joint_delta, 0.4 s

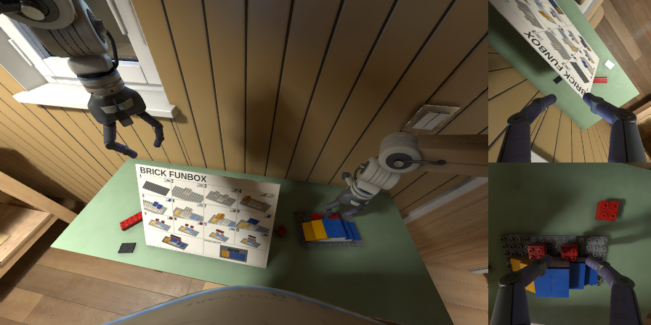R joints 93 47 -121 104 -61 -5 -124, 354 -345 60, 0 0 -100, -2 -100 0, 52, tips 0 -35 146, 0 34 147. L joints 137 25 -124 97 -74 39 105, 400 250 342, 0 0 -100, -65 76 0, 42, tips 0 29 146, 0 -29 146. Torso joints 556. Base. Head 0 48. Camera 97 -1 624, 67 0 -74, 0 -100 0

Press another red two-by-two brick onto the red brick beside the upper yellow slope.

R500511537475464520697501i500500500 L500500500500500500500501i500499500 B500500500 E500501
